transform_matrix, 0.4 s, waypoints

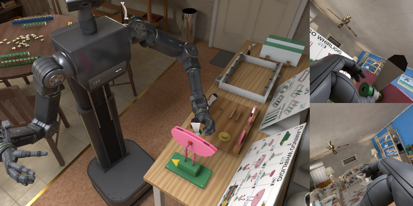R 345 -409 385, 67 70 -24, 73 -58 35, 81, tips 13 -10 103, 18 89 104, 3 90 105, -11 90 102, -24 88 86. L 538 141 220, 23 -97 1, -91 -21 -34, 36, tips 13 -16 104, 20 -64 104, 5 -66 105, -8 -33 52, -18 -32 47. Base. Camera 868 -386 981, -54 47 -70, 69 73 -4
right matrix: -0.109 0.734 0.670 0.345 0.408 -0.582 0.704 -0.409 0.906 0.350 -0.236 0.385; gripper: 0.081; thumb: 0.013 -0.010 0.103; index: 0.018 0.089 0.104; middle: 0.003 0.090 0.105; ring: -0.011 0.090 0.102; little: -0.024 0.088 0.086
left matrix: -0.337 -0.914 0.226 0.538 -0.073 -0.214 -0.974 0.141 0.939 -0.345 0.006 0.220; gripper: 0.036; thumb: 0.013 -0.016 0.104; index: 0.020 -0.064 0.104; middle: 0.005 -0.066 0.105; ring: -0.008 -0.033 0.052; little: -0.018 -0.032 0.047
base: 0.000 0.000 0.000

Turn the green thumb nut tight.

right matrix: -0.110 0.733 0.671 0.345 0.408 -0.582 0.703 -0.409 0.906 0.351 -0.236 0.385
left matrix: 0.562 -0.796 0.222 0.536 0.127 -0.183 -0.975 0.140 0.817 0.577 -0.002 0.218; gripper: 0.035; thumb: 0.014 -0.016 0.104; index: 0.020 -0.063 0.105; middle: 0.005 -0.063 0.105; ring: -0.008 -0.033 0.055; little: -0.018 -0.032 0.048
